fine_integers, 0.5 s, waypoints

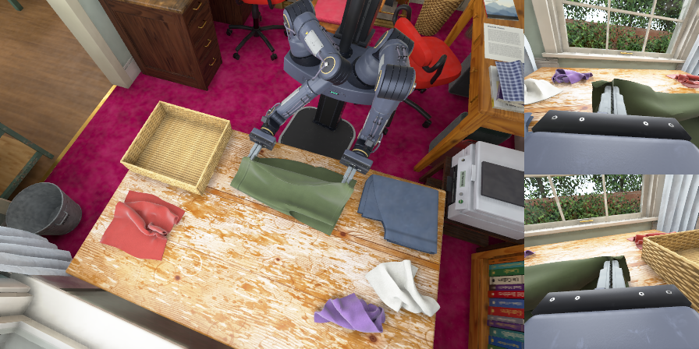R 634 -106 880, 100 0 -10, 0 -100 0, 3. L 567 279 925, 100 0 -6, 0 -100 -1, 2. Base. Camera 1032 231 1837, -33 -24 -91, -51 86 -4
63427,-10594,87979,23249,21,21097,270,56662,27898,92495,-22849,106,-21549,224,0,0,0

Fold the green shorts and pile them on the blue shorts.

66318,-10709,89609,22956,-66,21512,0,61981,27883,96364,-22655,134,-21839,0,-17,0,1
